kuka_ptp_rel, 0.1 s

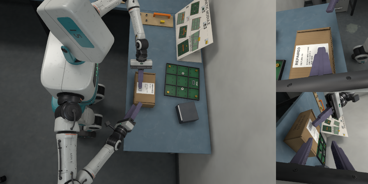R joints 55 85 -96 131 -150 -16 -41, 372 -124 158, 46 86 -23, 46 0 89, 56. L joints 95 48 -118 118 -75 25 -34, 396 25 104, 7 -71 -70, -100 -6 -4, 0. Torso joints 370. Base. Camera 256 -433 1259, 10 34 -94, 99 3 12

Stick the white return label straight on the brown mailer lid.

R: PTP_REL {A1 0.41, A2 0.92, A3 -0.33, A4 -0.65, A5 -2.40, A6 -1.36, A7 2.51}
R: GRIP(60.3)
L: PTP_REL {A1 0.19, A2 2.53, A3 1.81, A4 0.27, A5 3.05, A6 2.50, A7 -3.05}
L: GRIP(40.0)
